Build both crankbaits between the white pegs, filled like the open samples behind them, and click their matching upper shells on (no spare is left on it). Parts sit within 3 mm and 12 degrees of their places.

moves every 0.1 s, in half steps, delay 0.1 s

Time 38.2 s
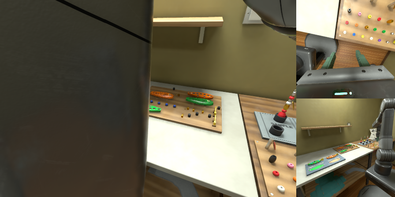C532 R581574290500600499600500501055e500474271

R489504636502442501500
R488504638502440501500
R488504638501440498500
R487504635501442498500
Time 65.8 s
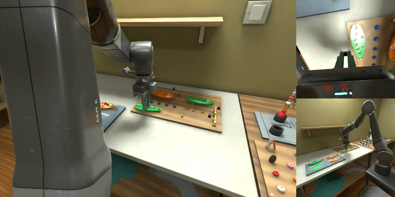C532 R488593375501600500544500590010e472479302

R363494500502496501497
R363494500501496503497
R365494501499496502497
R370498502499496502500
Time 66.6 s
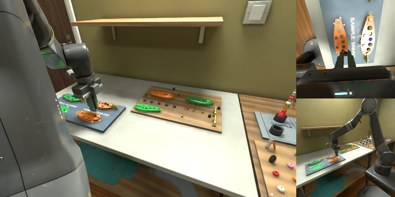C532 R437594375501600500540499592010e452481301

R491510499499500502497
R501504498499500502497
hold
R501498498500500500497
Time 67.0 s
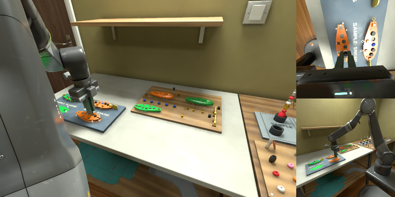C532 R436595375500600500539500592010e451481302

R501498498500500500497
R501498498500500500497
R501498498502500501497
R503502499502500501497
R503508499500500500497
R501510498500500500497
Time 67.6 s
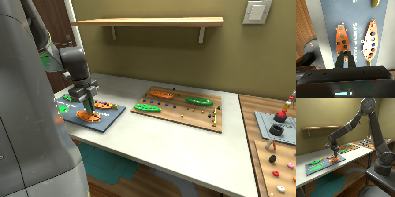C532 R436596375500600500539500592010e451482303

R501510498500500500497
R501508498500500500497
R501508498500500500497
R501504498500500500497
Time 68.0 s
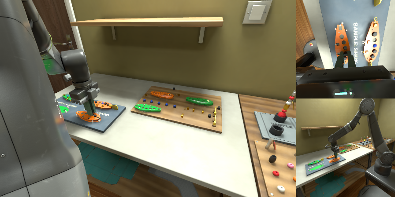C532 R436598375500600500539500592010e451482304

hold
R501500498500500500497
R501498498502500501497
R501498498502500501497
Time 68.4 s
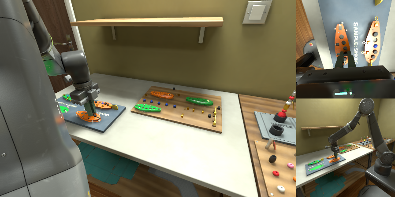C532 R436599375500600500539500592010e451482304

R501498498500500500497
R501500498500500500497
R501504498500500500497
R501504498500500500510
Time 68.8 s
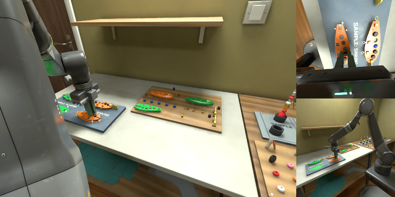C532 R436599375500600500539500592010e450483304

R501502498500500500506
hold
hold
hold
hold
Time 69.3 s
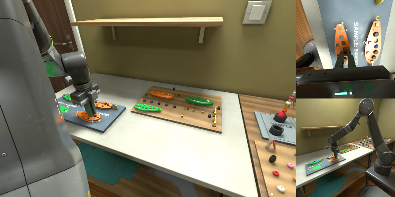C532 R436600375501600500539500592016e450483304

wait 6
R504498498
hold
hold
hold
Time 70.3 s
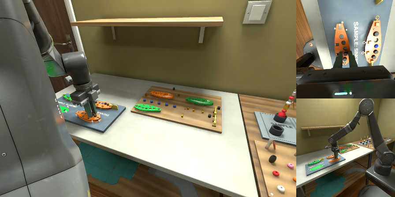C532 R436600375500600500539500592016e451483304

R501490498
R504480500500500500507
R521472511
R545470523
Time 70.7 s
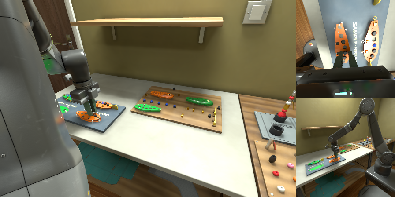C532 R438596376501600500539500592016e452482303

R575478539
R597488553
R609496560
R613500561
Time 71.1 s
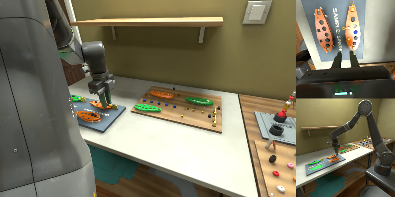C532 R458593387500600500539500592023e459484310

R613502561
R611502559
R606506556
R595510552
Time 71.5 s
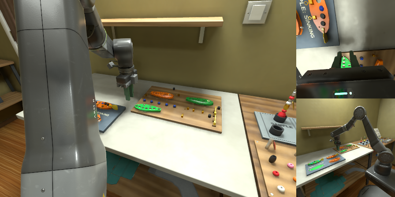C532 R482594401500600500539500592023e469490321

R571514537
R545516523
R521514511
R508510503
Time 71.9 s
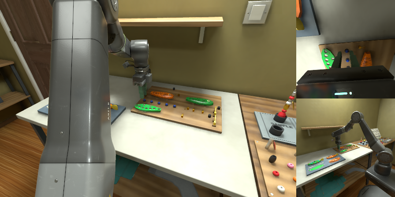C532 R493598407500600500539500592023e474495327

hold
hold
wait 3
R498498499
hold
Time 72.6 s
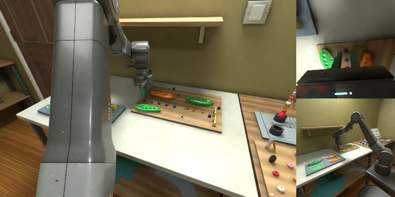C532 R493599407500600500539500592023e474495328

hold
hold
R502506497
R504516498
R504518498
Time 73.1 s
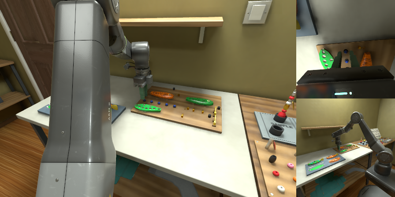C532 R493600407500600500539500592023e474496328

R501516498
R499512497
R499508497
hold
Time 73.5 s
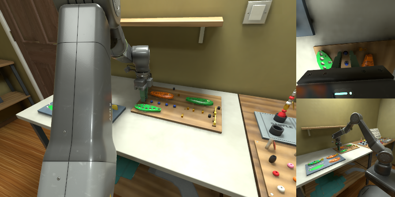C532 R493603407500600500539500592023e474497330

hold
R501498498500500500486
hold
hold
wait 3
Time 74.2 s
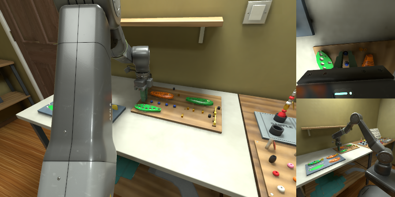C532 R494603407501600500539500592011e474497330

hold
hold
R501486498
R498474496
R480466487
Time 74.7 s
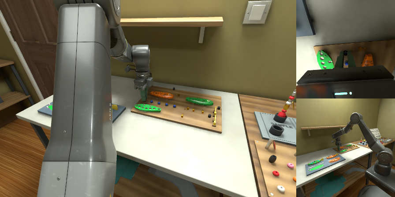C532 R493601407501600500539500592011e474496328

R455464477
R423468462
R398476449
R384484440
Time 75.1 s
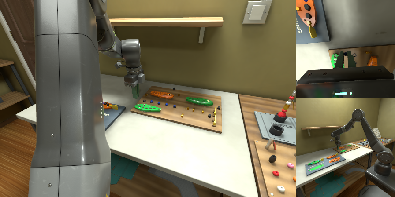C532 R478594399501600500539500592011e467489319

R382488439
R381490438
R381492441
R388496442
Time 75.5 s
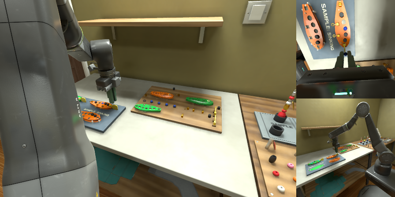C532 R451593386501600500539499592011e457484308

R397502446
R422510459
R449516473
R476516485
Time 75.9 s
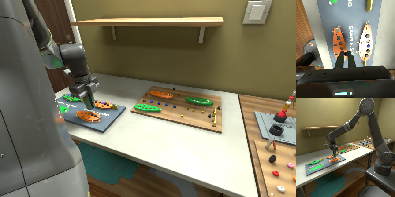C532 R433595377501600500539500592011e450482303

R491510495
hold
hold
hold
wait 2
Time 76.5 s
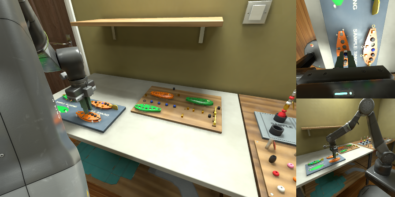C532 R432596377501600500539500592011e449483304

R503500499
hold
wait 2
R501504498
R501512498
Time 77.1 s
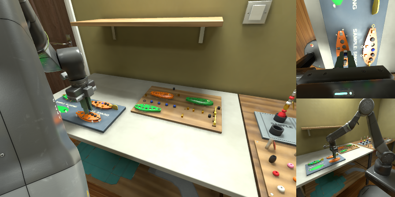C532 R432597377501600500539500592011e449483304

R501514498
R501510498
R501506498
R501504498
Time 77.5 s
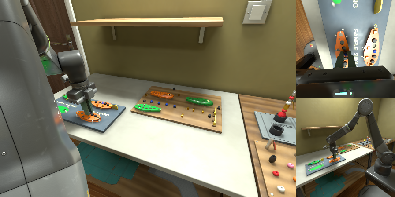C532 R432599377501600500539500592011e449484306

hold
hold
hold
R502498497502500501506
hold
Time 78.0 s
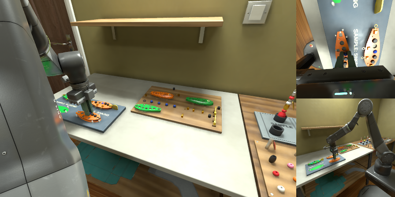C532 R432600377500600500539500592011e449484306

R501498498
hold
hold
hold
R501490498
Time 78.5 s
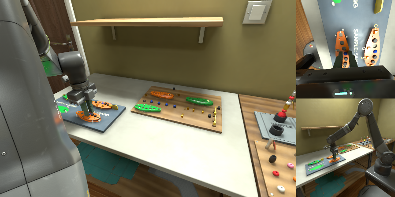C532 R432600377500600500539499592017e449484305

R504480500500500500507
R523472509
R543472522
R571478537
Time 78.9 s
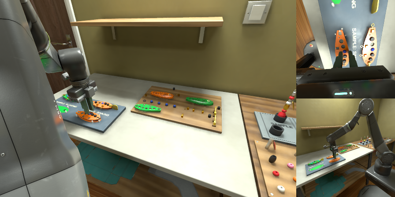C532 R435595378500600500539499592020e451483305

R593488551500496500500
R606494556500494500500
R610498558500494500500
R611498559501496498500
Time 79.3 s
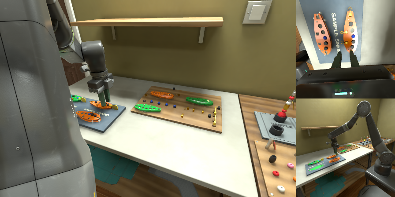C532 R456593390500600500537500593024e460486313

R611500559501496498500
R611500559500494500500
R611498559500494500500
R611498559501494498500
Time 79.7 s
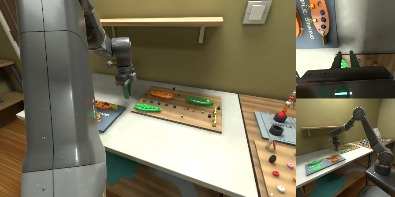C532 R480593404500600500533500594024e470492324

R611500559501494498500
R611500559501494498500
R610500558
R610498558503496499500
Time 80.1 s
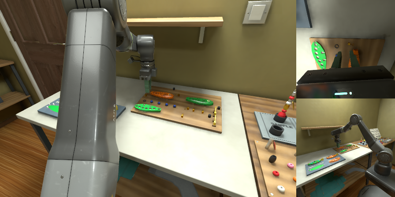C532 R505593417500600500529500596024e481504336

R609500560502494501500
R602504556500494500500
R590510549
R566514534
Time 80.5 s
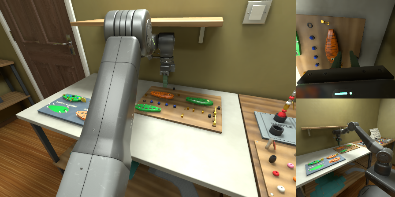C532 R528594430500600499525501597024e493522348

R543516522
R520512510
R508508503
R500502500
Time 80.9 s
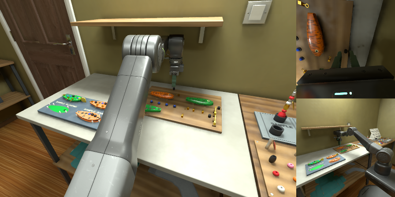C532 R536598435500600500525500597024e497530351

hold
hold
hold
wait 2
R498498496
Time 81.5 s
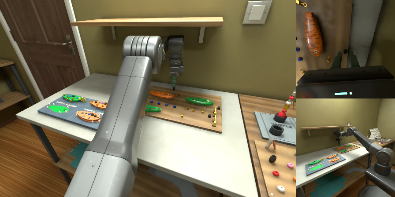C532 R536598435500600500525500597024e497530351

hold
hold
hold
R501506498
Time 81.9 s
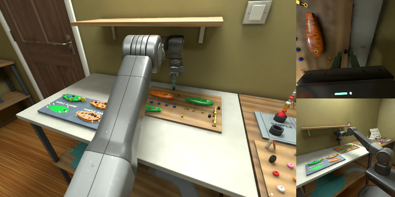C532 R536598435500600500525500597024e497529351

R502514497
R502518497
R502514497
R499510497
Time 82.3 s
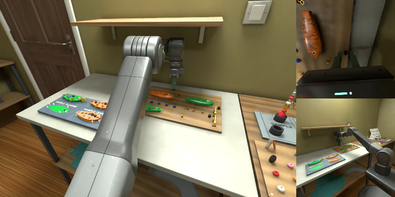C532 R537602435500600500525500597024e497530351

R499506497
hold
hold
R498498499500500500484
hold
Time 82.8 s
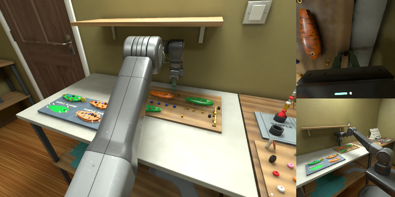C532 R536603434500600500525500597024e497530351

hold
R501498498
hold
R499498497500500500497
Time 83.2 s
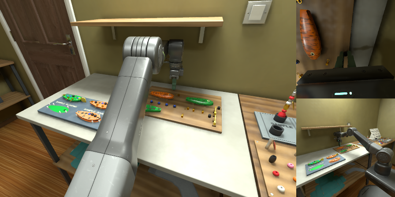C532 R536603435500600500525500597010e497530352

R499498497500500500497
R499498497501500498497
R499498497501500498497
R499498497502500501497
R501498498502500501497
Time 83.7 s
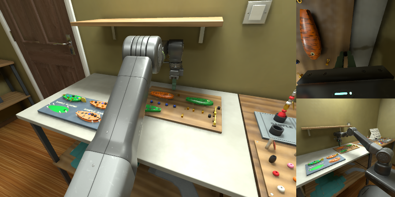C532 R536603434501600500525500597010e497529351

R501498498500500500497
R498498499500500500497
R498498499500500500497
hold
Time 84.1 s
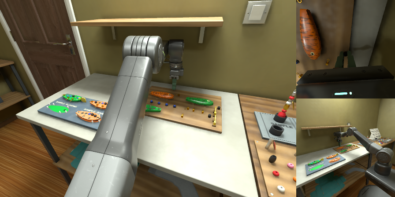C532 R536603434500600500525500597010e497530351

R501492498500500500497
R501480498500500500497
R489472491500500500497
R467466482500500500497
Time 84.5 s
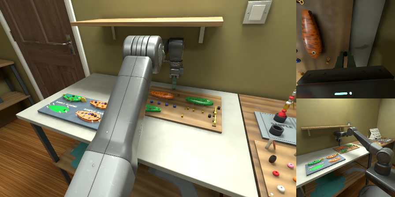C532 R536599434500600500525500597010e496528350

R437468468500498500497
R408478455500496500497
R389486443500496500497
R383490442500496500497
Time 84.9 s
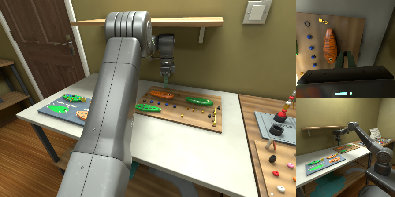C532 R517595425500600500523500597010e486510341

R381492441500494500497
R380494440500494500497
R381494438499494502497
R382494439499494502497
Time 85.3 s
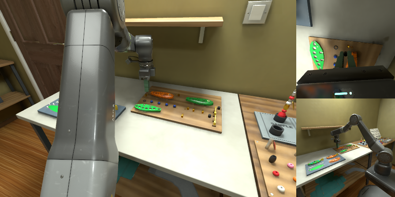C532 R491593412500600501519499598010e473496329

R381494441500494500497
R381494441500494500497
R382494439499494502497
R382492439499496502497
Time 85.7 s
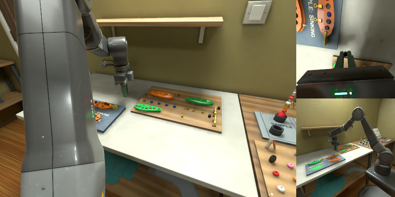C532 R464593399501600501514499599010e461489318

R381492441499496502497
R381494441500494500497
R386498441500494500497
R394500444499496502497
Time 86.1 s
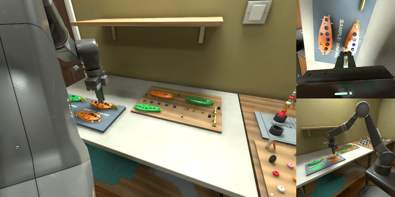C532 R438592386501600501510499599010e451484308

R412506455499498502497
R437512468499498502497
R465516481499500502497
R485512491500500500497
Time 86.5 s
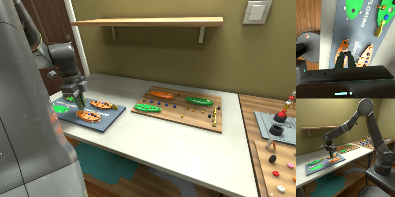C532 R423594379501600500509500600010e446484305

R498506496502500501497
R501502498501500503497
R501498498499500502497
R500498500500500500497
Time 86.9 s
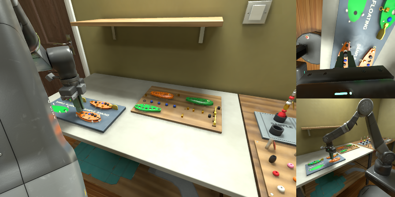C532 R423595379500600500509500600010e445484305

R501498498500500500497
R501500498500500500497
R501500498500500500497
R503500499500500500497
R503500499500500500497
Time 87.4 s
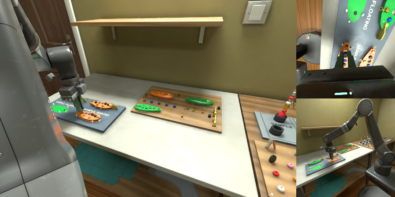C532 R423596379500600500509500600010e445484305

R503498499500500500497
R501498498500500500497
R501498498500500500497
R501500498500500500497
R502504497500500500497
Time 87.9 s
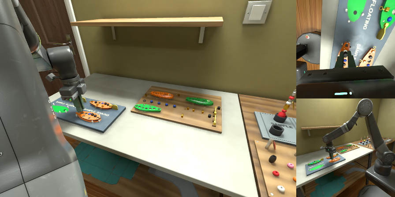C532 R423596379500600500509500600010e445485306

R502508497500500500497
R501510498502500501497
R501508498502500501497
R501508498500500500497
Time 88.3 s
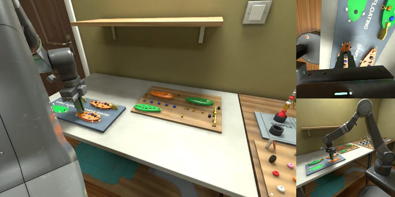C532 R423598379500600500509500600010e445485306

R501506498500500500497
R501504498500500500497
R501500498500500500497
R501498498500500500497
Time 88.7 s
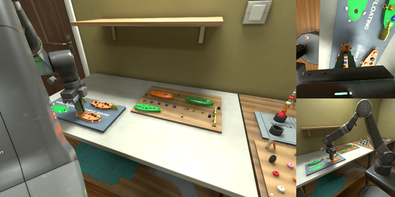C532 R423599379500600500509500600010e444486307

R501498498500500500497
R501498498500500500497
R501502498500500500497
R501504498500500500506
hold
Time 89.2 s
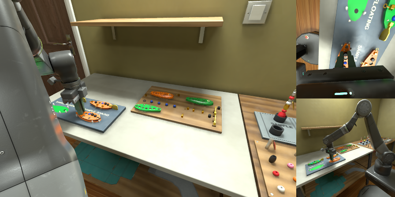C532 R423600379500600500509500600010e444486307

hold
hold
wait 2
R501490498
R504482498500500500503
